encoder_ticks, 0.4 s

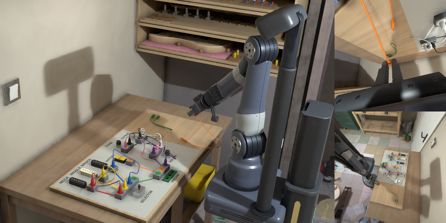R joints 38 6 128 78 8 81, 381 -213 169, 63 -33 -70, 30 94 -17, 11. Torso joints 508. Base. Camera -272 1505 1035, 37 -82 -43, -90 -43 5
2482,2111,3504,2937,2138,2966,11,508,0,0,2048

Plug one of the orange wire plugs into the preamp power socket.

2328,2060,3561,2950,1999,2756,0,508,0,0,2048
